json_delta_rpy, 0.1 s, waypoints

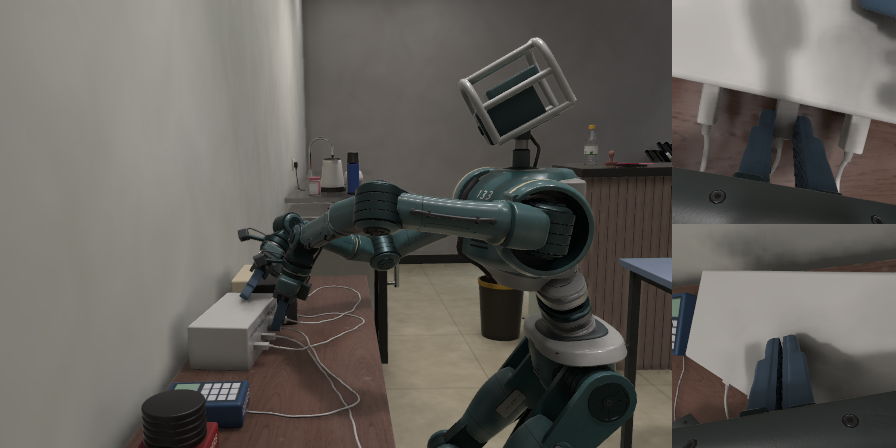R 652 -28 912, 43 61 -67, 35 -79 -50, 2. L 576 9 850, 34 -4 -94, -11 -99 0, 16. Base. Camera 404 1290 1269, 3 -99 -15, -100 -2 -2

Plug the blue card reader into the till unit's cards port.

{"right": {"position": {"x": 0.9, "y": 0.0, "z": -4.9}, "rotation": {"roll": -0.7, "pitch": 1.6, "yaw": 0.1}, "grip": 0.06}, "left": {"position": {"x": 2.1, "y": -0.3, "z": -3.0}, "rotation": {"roll": 0.0, "pitch": 0.0, "yaw": -0.2}, "grip": 0.00}, "base": {"forward": 0.4, "left": -0.3, "turn_left": 0.0}}
